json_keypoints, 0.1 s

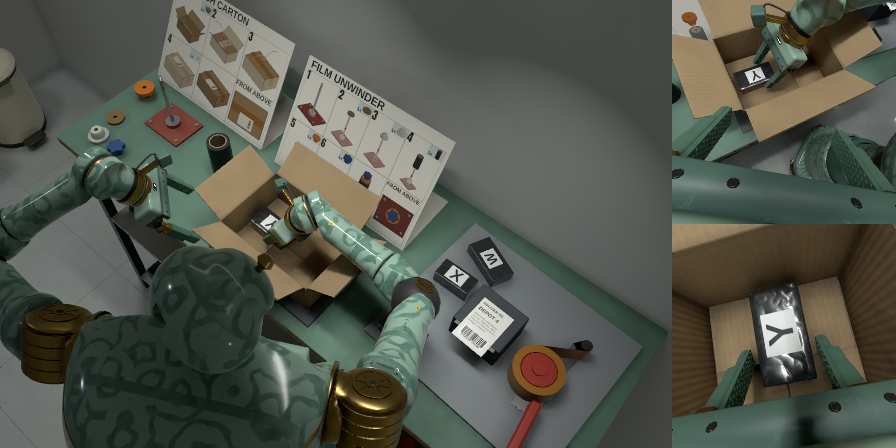R 540 48 49, 24 47 -85, 88 -47 0, 67. L 409 182 262, 27 -55 -79, -90 -43 -1, 110. Base. Camera -237 -253 1312, 54 12 -83, 22 -98 1
{"right": {"points": [510.9, -8.1, 151.0, 501.6, 68.3, 49.1, 578.6, 27.3, 48.7]}, "left": {"points": [376.4, 248.2, 356.1, 350.4, 153.7, 261.1, 467.6, 209.9, 262.0]}, "base": [0.0, 0.0, 0.000]}

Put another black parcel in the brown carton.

{"right": {"points": [510.2, -11.2, 207.6, 500.8, 65.1, 105.6, 577.8, 24.0, 105.1]}, "left": {"points": [376.1, 248.0, 356.5, 350.2, 153.6, 261.4, 467.4, 209.8, 262.5]}}
